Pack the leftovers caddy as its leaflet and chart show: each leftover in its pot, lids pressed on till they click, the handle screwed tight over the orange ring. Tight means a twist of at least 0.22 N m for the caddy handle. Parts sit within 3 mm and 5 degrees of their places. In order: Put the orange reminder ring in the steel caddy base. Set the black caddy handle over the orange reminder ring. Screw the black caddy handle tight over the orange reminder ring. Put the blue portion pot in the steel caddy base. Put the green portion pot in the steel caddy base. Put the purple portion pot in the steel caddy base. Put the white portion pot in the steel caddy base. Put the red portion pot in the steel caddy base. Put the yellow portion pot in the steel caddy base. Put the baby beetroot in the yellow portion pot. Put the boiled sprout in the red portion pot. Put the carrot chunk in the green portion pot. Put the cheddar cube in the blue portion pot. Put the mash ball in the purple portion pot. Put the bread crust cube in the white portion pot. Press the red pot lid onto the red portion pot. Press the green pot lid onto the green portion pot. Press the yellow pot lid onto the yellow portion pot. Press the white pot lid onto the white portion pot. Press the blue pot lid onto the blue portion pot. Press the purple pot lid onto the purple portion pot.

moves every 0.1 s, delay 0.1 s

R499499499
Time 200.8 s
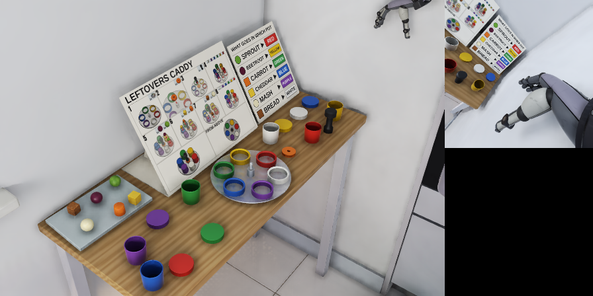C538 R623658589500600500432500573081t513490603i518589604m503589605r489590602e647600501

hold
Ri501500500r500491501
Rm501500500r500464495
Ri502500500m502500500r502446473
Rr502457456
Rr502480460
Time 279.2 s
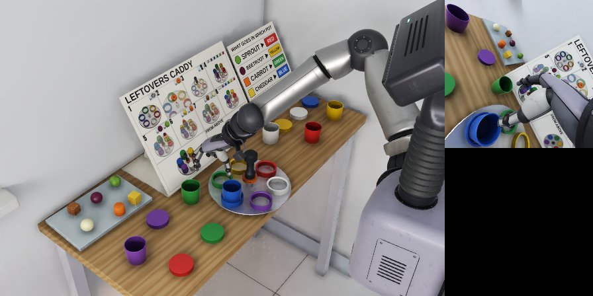C538 R489713498501600500407501538073t512496604i520582605m505582605r492534554e570628492

R476524501500506501500r500500501
R491519500
R498512500e493509501
Re499505502
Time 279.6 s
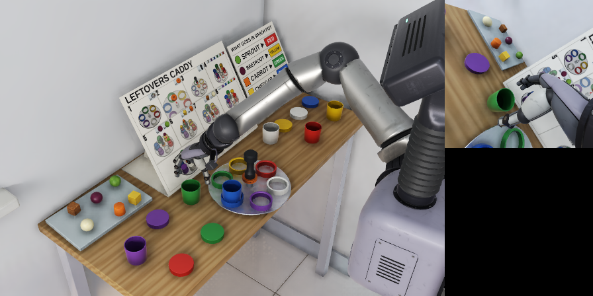C538 R480720498501600499410501544073t512497604i520582605m505582605r492534555e563632490

hold
R500500499
hold
hold
R497502500t500506500i500495500m500495500
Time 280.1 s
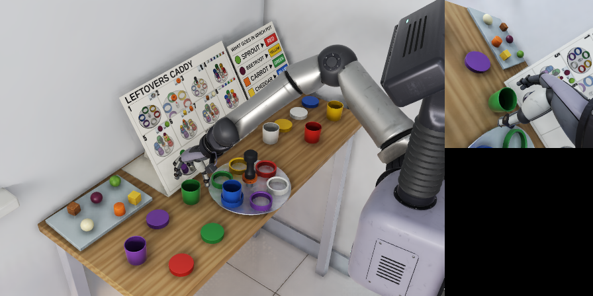C538 R480721498500600499410500544073t512497604i520582605m505582605r492534555e562633490

R495506501
R495512501t500506500i500495500m500495500
R498517500i500499500m500498500
R500517499t501515500i499493500m500493499r500500499
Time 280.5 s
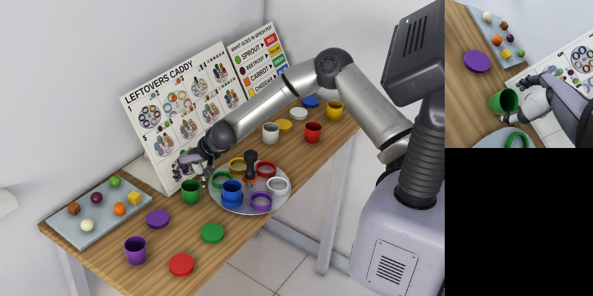C538 R479724499500600499410501544062t512503604i520577605m505577605r492534555e561635490

R500515498t500506500i500497500m500497500r499500500
R500509498t500498500i500499500m500499500r500500501
Rr500500501
hold
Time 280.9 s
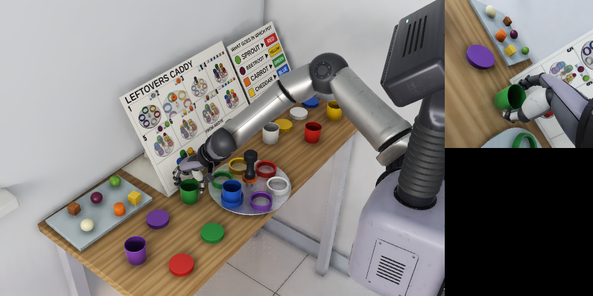C538 R479729499500600499410501544054t513508605i520574605m505574605r491534556e558638490

Rm500501500
hold
Rt500504500i500496500m500496500
Rt500512500i500488500m500488500
R500500499t500503500i500499500m500499500
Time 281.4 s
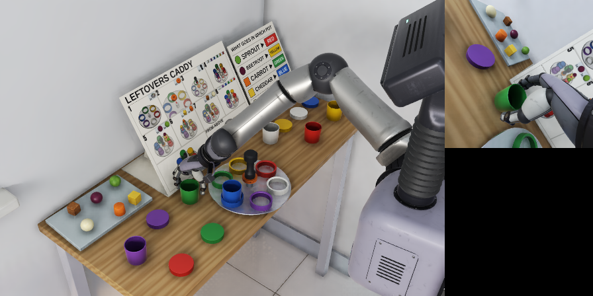C538 R479729499500600500410500544050t512508605i520570606m505570605r492534556e558638490

Rt501514499i499494500m500494499r500500498
Rt502525495i499489498m500490497
Rt503533491i499482497m499484496r500500497
R501498499
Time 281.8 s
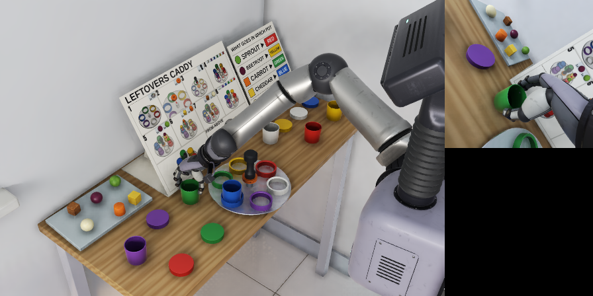C538 R479729499500600500410500544044t513512604i520569605m505569605r492534554e558638490

R501491500501499500500t503533490i498480496m500482495r500500498
R503482501501497500500r500500498
R510474506500490500500r500500498
R518471511500484500500t502533489r500500498
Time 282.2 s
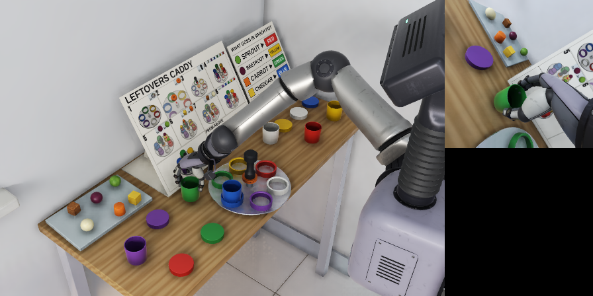C538 R479726499500600500409500542043t513513605i520568605m506568605r492534551e559637490

R525476517500479500500
R529484520500477500500r500501498
R531493522500476500500
R532498523500476500500
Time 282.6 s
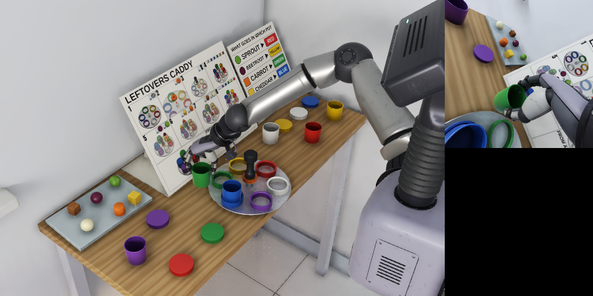C538 R488718505500600500402500519043t512512604i520568605m506568605r492534549e572635497

R531502522500480500500r500501498
R528505519501485500500
R519507512501491500500
R509506506
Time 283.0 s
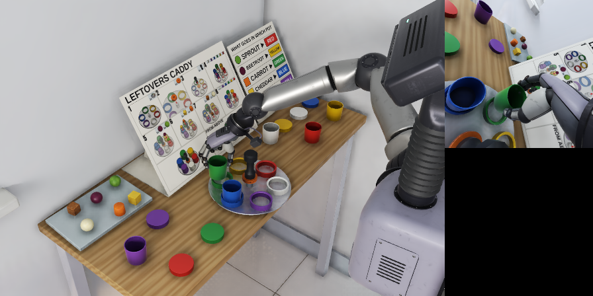C538 R498720513500600500400500497043t512512604i520568605m506568605r491536547e588646506

R502504501
hold
hold
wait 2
R501499500
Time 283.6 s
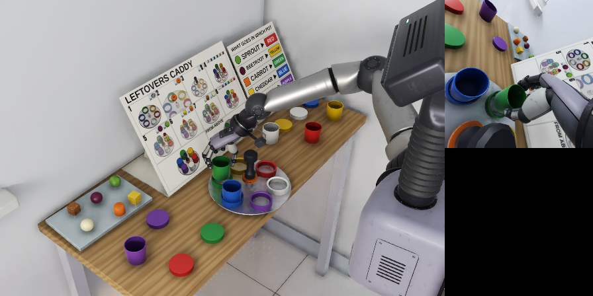C538 R499721514500600500400500495043t512512604i520568605m506568605r491536547e590648507

R502500500
R502502500
R502505499t504534490m499483496r500501500
R501509499
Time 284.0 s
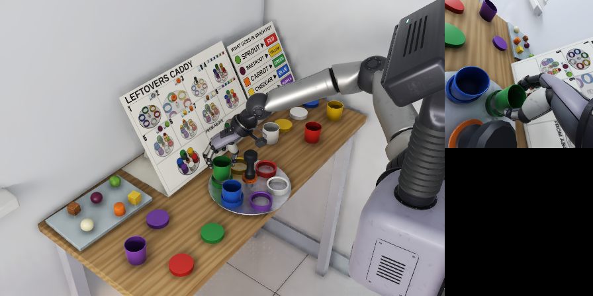C538 R500722514500600500400500495043t512512604i520568605m506568605r491536547e591649507

R500511499
R500511499
R500510499
R500508499t503533490i498481497
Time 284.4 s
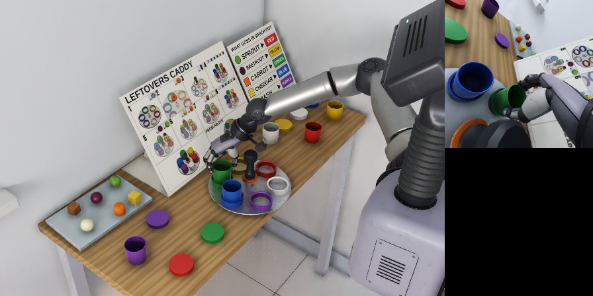C538 R500726514500600500400500495043t513512604i520568605m505567605r491536547e589650508

R500507499
hold
hold
hold
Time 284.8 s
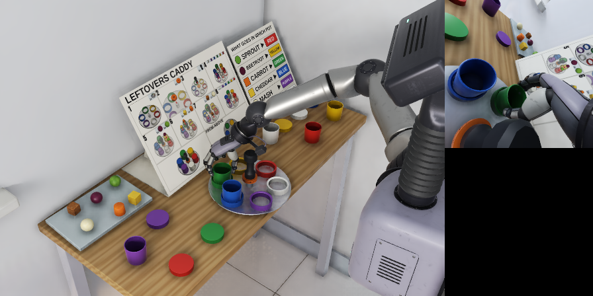C538 R500728514500600500400500495043t513512604i520568605m505567605r491537547e589651508

R500500499t501517497i499491499m500492498
R500499499t500499500i500499500m500499500
Rt500499500i500501500m500501500
R501498499t500498500i500503500m500503500
R501491499t500498500i500504500m500504500
R499483496t500491499i500508500m500508500r500499502e505496500
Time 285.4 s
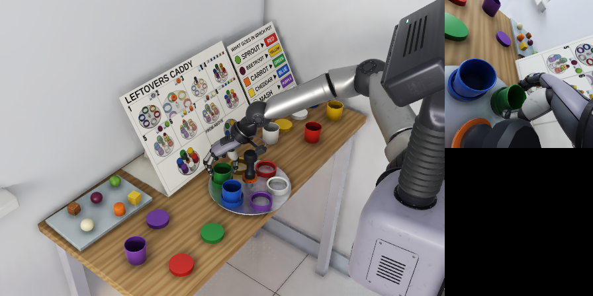C538 R500727514500600500400500495050t512509604i520571605m505570605r491537547e589651508

R493476483500499500500t500486500i500514500m500515500r500499504
R487474467500497500500t500489500i500510500m500510500r500499504
R481479451500496500500i500504500r500499505
R477488442500495500500t500499500r500499504
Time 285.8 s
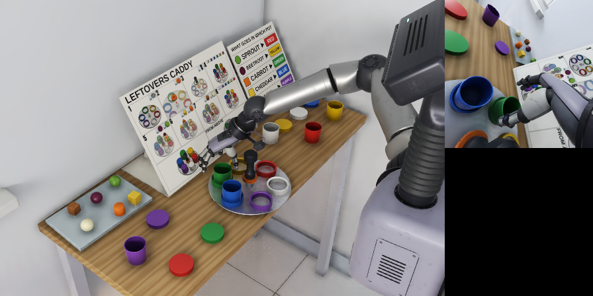C538 R497720508500600500400500493074t512496604i520583606m505582605r492535551e589647507

R476495438500494500500i500499500r500499504e466480485
R474498437500494500500e463482482
R472499438500493500500t500501500
R468500440500493500500
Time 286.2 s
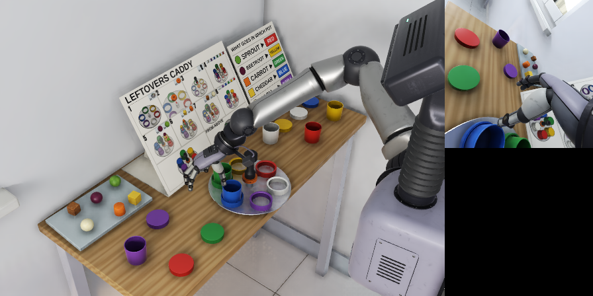C538 R489718487500600500401500486074t512496604i520582606m505582605r492534555e578640502

R463500444500493500500
R458500448499493500500
R453499452500494501500e456515476
R450499455500494501500e457522475
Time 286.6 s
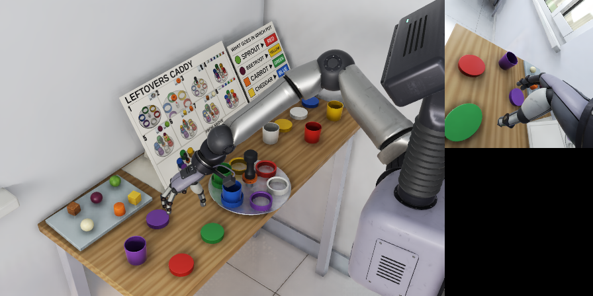C538 R473718466501600500403501477073t512497604i520582606m505582605r492534556e558639491

R449500457500494501500
R449500458500495500500
R455503463
R464505470500498501500
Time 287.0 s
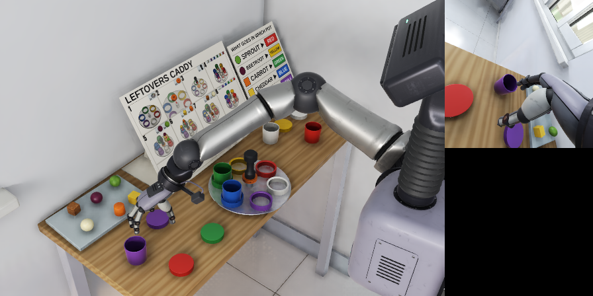C538 R458718453501600500404501471073t512497604i520582606m505582605r492534556e547646483

R478507482
R490506492
R498504498
hold
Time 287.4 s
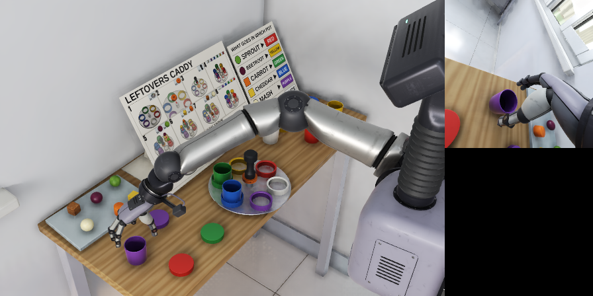C538 R450721447500600500405500470073t512497604i520582606m505582605r492534556e539652475

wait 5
R501499500
hold
hold
hold
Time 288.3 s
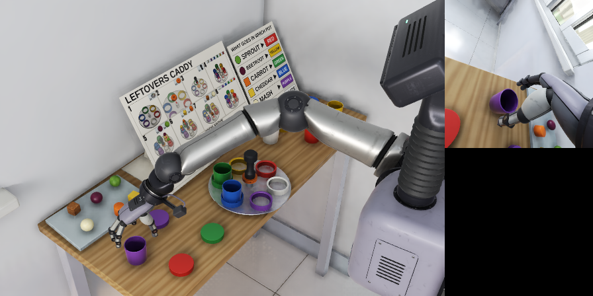C538 R450721447500600500405500470073t512497604i520582606m505582605r492534556e539652475

R497502500t500504500i500497500m500496500
R495506501t500505500i500496500m500495500
R495512501t500505500m500495500
R497516500t500504500i500497500m501496500
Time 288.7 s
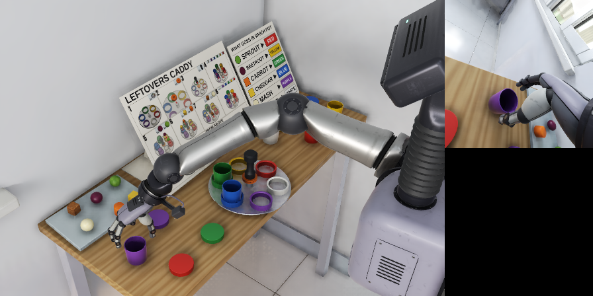C538 R449723448500600500405500470064t513501605i520578606m505578605r492534556e538655474

R499517500t500501500i500501500m501499500
R500515499t500510500i500496500m500495500r500500499
R501509499t500501500i500498500m500499500r500499500
R501504499t500509500i500496500m500495500r500500499
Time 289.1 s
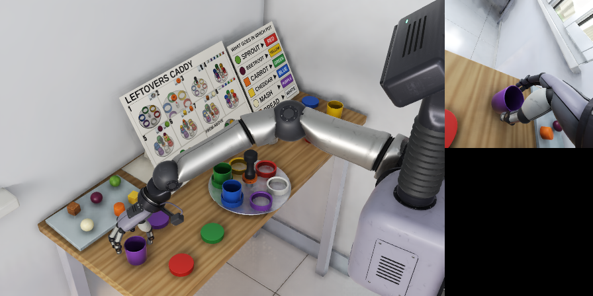C538 R448728448500600500405500470056t513507605i520576606m505574605r492534555e538658473

Rt500496500i500500499m500501500r500500501
hold
Ri500501500
Rt500504500i500495500m500495500
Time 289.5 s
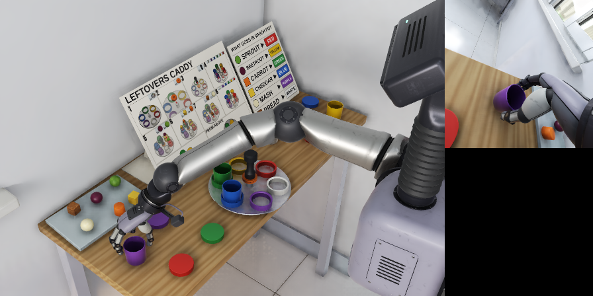C538 R448729448500600500405500470057t512505605i520575605m505574605r492534556e537658473

Rt500511500i500488500m500488500
R500500499
Rt500503500i500499500m500499500r500500499
Rt501516498i499495500m500496498r500500498
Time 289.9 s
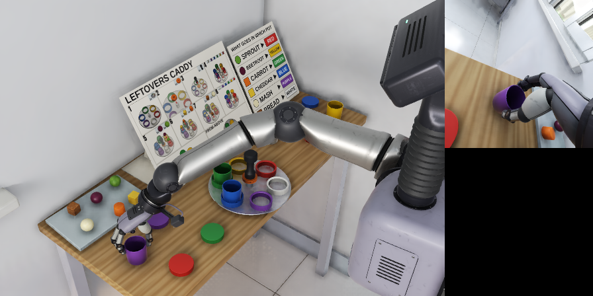C538 R448729448500600500405500470047t512508605i520568605m505567606r492534556e537658473

R501500499t502529494i499489499m500489497r500500497
R501499499t503533491i499484498m499485496
R503492500t503534490i498481496m499482495r500500498
R507484501500499500500i498480496m499481495r500500498
